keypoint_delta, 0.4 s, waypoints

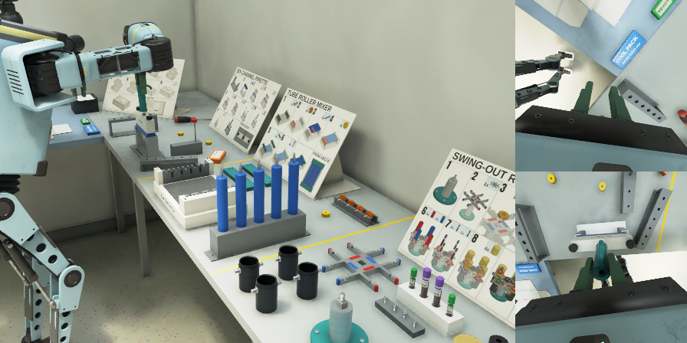R -442 453 1926, 2 100 2, 59 0 -81, 26. L -748 514 2108, -1 100 0, 65 1 76, 30. Base. Camera 1508, 0 38 93, 100 0 0

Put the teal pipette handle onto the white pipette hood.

R500510500515501480485501521 B500500500
